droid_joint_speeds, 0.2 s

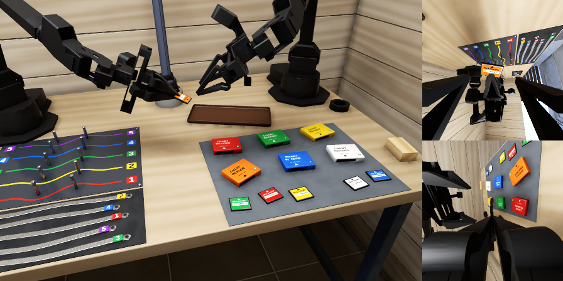R joints 46 12 106 85 34 165, 345 -10 982, 10 90 -43, -1 -43 -90, 2. L joints 37 16 90 59 62 -96, 365 51 1006, -19 -80 -56, 96 -28 8, 66. Camera 973 -65 1261, -82 18 -55, 23 97 -2

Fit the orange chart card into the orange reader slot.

[0.00, 0.00, 0.00, 0.00, 0.00, 0.00, 1.00, -0.05, -0.14, 0.12, -0.11, -0.10, 1.06, 0.00]
